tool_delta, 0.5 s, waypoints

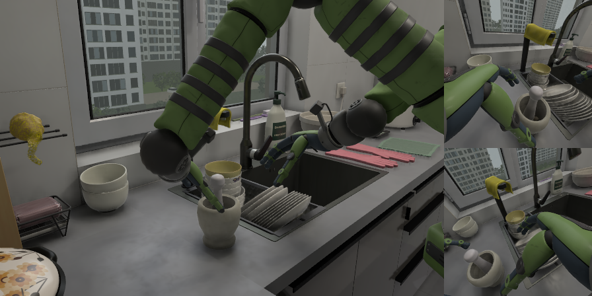R 120 305 812, -69 72 -4, -6 0 100, 118, tips 15 -28 141, 23 110 144, 6 110 144. L -42 333 746, 45 79 41, 54 12 -83, 118, tips 15 28 141, 24 -110 144, 7 -110 144. Camera 474, 0 29 96, 100 0 0

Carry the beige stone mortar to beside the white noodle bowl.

R448555431500491499500t500501501i500500500m500500500 L484502518497523483500t500500500i500501500m500500500
